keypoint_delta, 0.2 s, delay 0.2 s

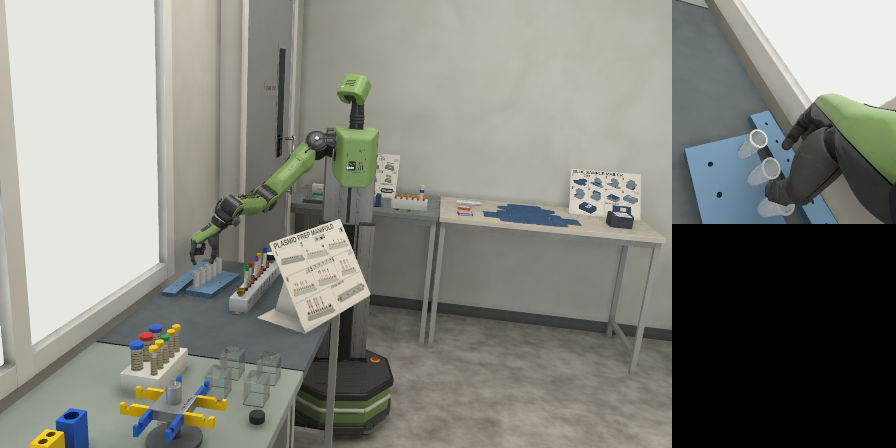R -438 696 2036, -1 100 3, -92 0 -39, 27, tips 15 18 124, 15 76 125, 7 43 74, -10 40 66. Base. Camera 803, 1 25 97, 100 -6 0

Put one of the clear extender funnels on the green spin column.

R501522500484500495516500506t500512500i500488500m500500499r500500499 B500500500
